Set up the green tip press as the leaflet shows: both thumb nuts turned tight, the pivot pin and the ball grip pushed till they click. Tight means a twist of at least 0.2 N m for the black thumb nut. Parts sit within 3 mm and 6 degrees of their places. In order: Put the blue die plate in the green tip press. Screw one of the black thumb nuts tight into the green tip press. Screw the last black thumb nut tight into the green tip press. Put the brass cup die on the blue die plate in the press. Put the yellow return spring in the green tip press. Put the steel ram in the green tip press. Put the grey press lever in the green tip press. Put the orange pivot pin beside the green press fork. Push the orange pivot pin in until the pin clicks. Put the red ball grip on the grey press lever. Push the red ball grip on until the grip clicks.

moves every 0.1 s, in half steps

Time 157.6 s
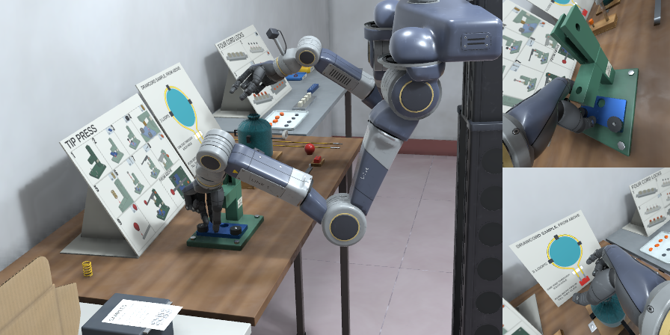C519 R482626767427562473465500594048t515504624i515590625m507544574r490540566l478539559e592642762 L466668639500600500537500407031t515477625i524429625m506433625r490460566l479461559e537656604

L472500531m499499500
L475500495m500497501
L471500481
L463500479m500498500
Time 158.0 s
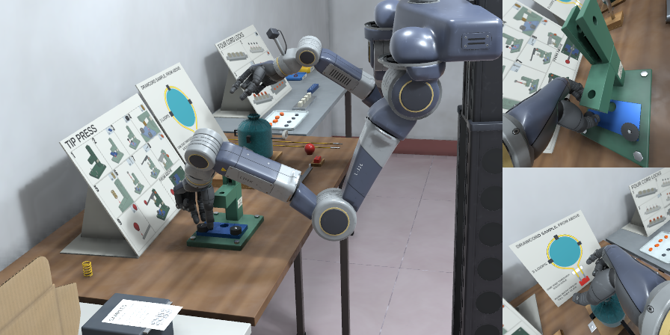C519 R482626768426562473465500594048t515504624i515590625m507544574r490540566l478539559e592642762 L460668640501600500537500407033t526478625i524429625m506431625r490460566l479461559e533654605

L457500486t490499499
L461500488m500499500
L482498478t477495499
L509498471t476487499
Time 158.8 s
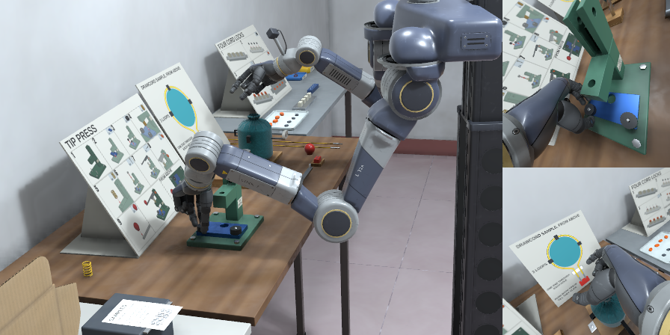C519 R482626768426562473465500594048t515504624i515590625m507544574r490540566l478539559e592642762 L461668637500600500538501407032t513476624i524429625m506430625r490460566l479461559e533654604

hold
hold
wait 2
L503498500t500495500i500505500m500505500
hold
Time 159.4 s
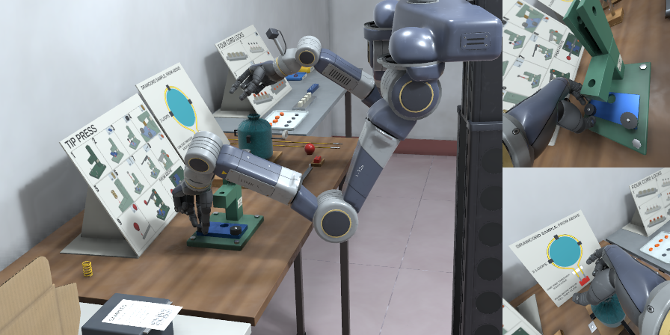C519 R482626767427562473465500594048t515504624i515590625m507544574r490540566l478539559e592642762 L460668637500600500538500407031t515476625i524430625m506430625r490460566l479461559e533654604

Lt500495500i500505500m500505500
Lt501500500i500505500m500505500
Li500505500m500505500
Li500505500m500505500
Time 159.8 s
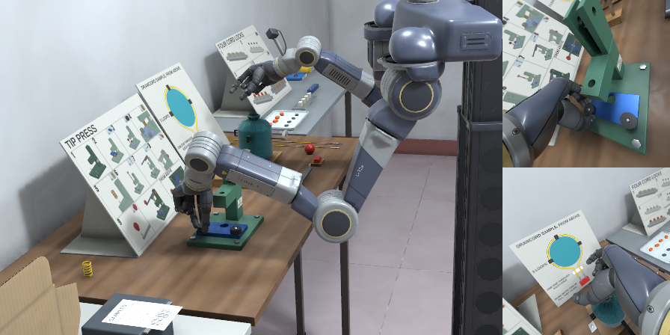C519 R482626767427562473465500594048t515504624i515590625m507544574r490540566l478539559e592642762 L460668637500600500537500407023t515475625i524437625m506437625r490460566l479461559e533654604

Li500505500m500505500
Lt500497500i500501500m500501500
Lt501484496i499505498m500505497r500499499l500500499
Lt502472491i498511495m500510494r500500497l500500497
Lt504466486i497515493m499514492l501500497
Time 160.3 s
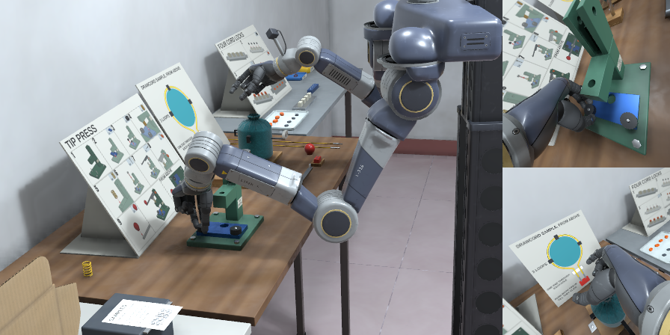C519 R482626767427562473465500594048t515504624i515590625m507544574r490540566l478539559e592642762 L460669637500600500538500407018t515473624i524439625m506440625r490460565l479461558e533654604

Lt503468487m499514493r500500497
Lt503468487i497516494m499515493r500500497l501499497
hold
Lt502475491i498512496m500512495r500500497
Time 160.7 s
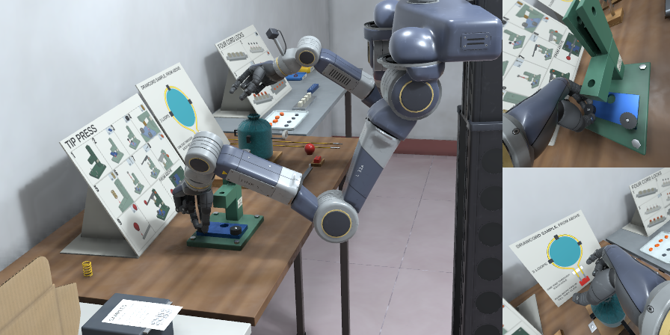C519 R482626767427562473465500594048t515504624i515590625m507544574r490540566l478539559e592642762 L461669636500600500538500407017t516472624i524439625m506440625r490460561l479460554e533654604

Lt502474491i497513496r500499497l500500498
Lt502471489i497515495m500514494l500500498
Lt503468487i497517494m499515493r500499498
L501498498500504500500r500499498l500499499
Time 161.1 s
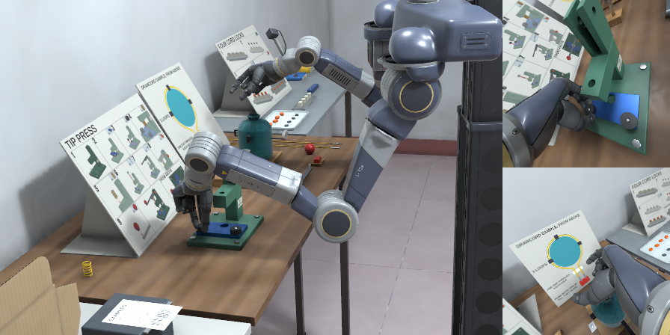C519 R482626767427562473465500594048t515504624i515590625m507544574r490540566l478539559e592642762 L460668636500600501537501407017t516472624i524439625m506440625r490459558l479460552e533654604

L501498498500510500500l500499499
L501500498500518500500r499499499
L501500498500526500500
L501498498500530500500t502468487i497517493r499499499l500499499
